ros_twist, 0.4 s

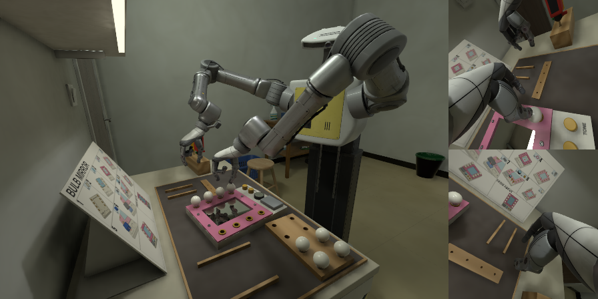R 593 -302 120, 0 0 -100, 97 -24 0, 25, tips 14 22 134, 16 79 135, 7 47 80, -11 43 71. L 566 -113 93, 4 -7 -100, -52 85 -8, 21, tips 14 -24 134, 16 -77 136, 7 -46 79, -11 -43 71. Base. Camera 1000 444 426, -59 -75 -29, -77 63 -5

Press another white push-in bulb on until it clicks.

right_twist: {linear: {x: -0.002, y: 0.000, z: 0.002}, angular: {x: 0.00, y: 0.00, z: 0.00}}
right_gripper: {position: 0.025}
right_thumb: {thumb_x: 0.000, thumb_y: 0.000, thumb_z: 0.000}
right_index: {index_x: 0.000, index_y: 0.000, index_z: 0.000}
right_middle: {middle_x: 0.000, middle_y: 0.000, middle_z: 0.000}
right_ring: {ring_x: 0.000, ring_y: 0.000, ring_z: 0.000}
left_twist: {linear: {x: -0.003, y: -0.001, z: -0.023}, angular: {x: 0.00, y: 0.00, z: 0.00}}
left_gripper: {position: 0.021}
left_thumb: {thumb_x: 0.000, thumb_y: 0.000, thumb_z: 0.000}
left_index: {index_x: 0.000, index_y: 0.000, index_z: 0.000}
left_middle: {middle_x: 0.000, middle_y: 0.000, middle_z: 0.000}
left_ring: {ring_x: 0.000, ring_y: 0.000, ring_z: 0.000}
cmd_vel: {linear: {x: 0.000, y: 0.000}, angular: {z: 0.000}}
